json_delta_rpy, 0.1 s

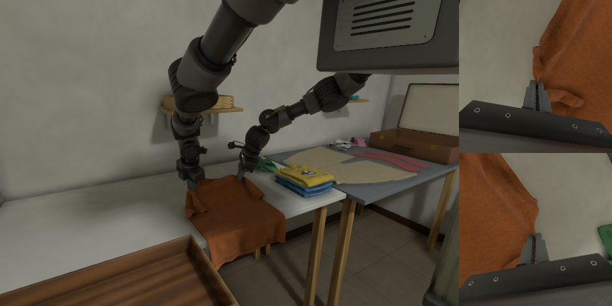R 629 -92 832, 40 10 -91, 79 -54 29, 5. L 665 125 830, 34 -18 -92, -93 -19 -31, 3. Base. Camera -102 533 1234, 75 -59 -29, -62 -79 0

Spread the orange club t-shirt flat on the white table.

{"right": {"position": {"x": -0.3, "y": 0.0, "z": -5.9}, "grip": 0.06}, "left": {"position": {"x": -0.1, "y": 0.1, "z": -5.6}, "grip": 0.00}}
